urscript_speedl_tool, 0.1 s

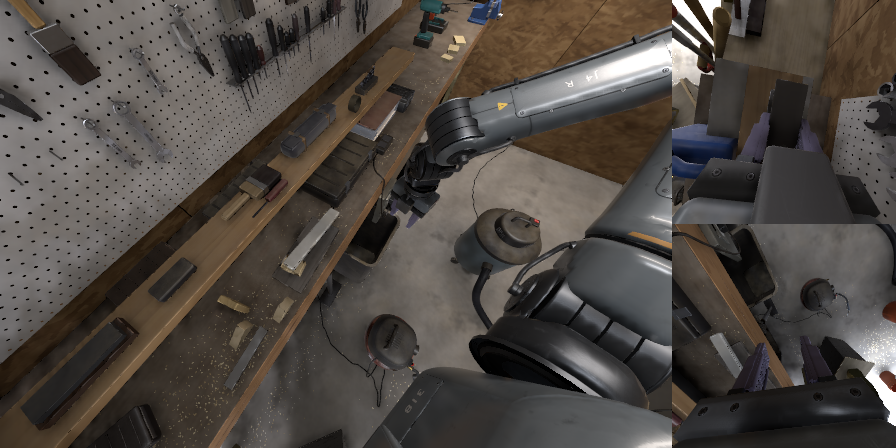R 184 528 304, 0 100 0, 69 0 -72, 45. L -772 429 -391, -29 90 -33, -84 -8 53, 40. Base. Camera 900, 0 88 47, 100 0 0

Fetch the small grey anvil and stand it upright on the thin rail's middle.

speedl(in_tool([0.000, 0.000, 0.000, 0.00, 0.00, 0.00]), a=5) # right
rq_move(133) # right
speedl(in_tool([0.000, 0.000, 0.000, 0.00, 0.00, 0.00]), a=5) # left
rq_move(174) # left
set_base([-0.003, -0.002, -0.01])
